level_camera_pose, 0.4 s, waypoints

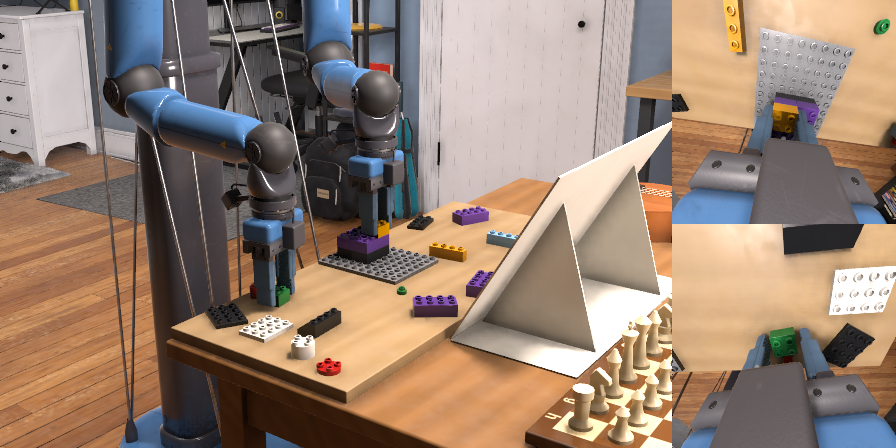R -99 525 1284, 0 100 0, -49 0 -87, 44. L 62 480 1469, 0 100 0, -63 0 -78, 31. Base. Camera 561, 0 31 95, 100 1 0
R475631571500600500451500413044 L515620617500600500437500422031 B500500500

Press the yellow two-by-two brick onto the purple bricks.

R475631571500600500451500413004 L515620617500600500437500422041
